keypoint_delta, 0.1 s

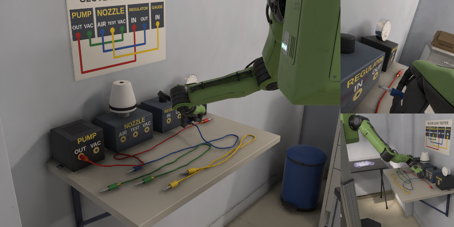R 66 534 1220, -12 93 34, 65 -18 73, 2, tips 18 34 106, 18 57 108, 7 45 62, -10 43 56. Base. Camera 570, 0 37 93, 100 1 0

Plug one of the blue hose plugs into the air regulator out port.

R497499522526503504522503495t501511495i502488493m500500500r500500500 B500500500
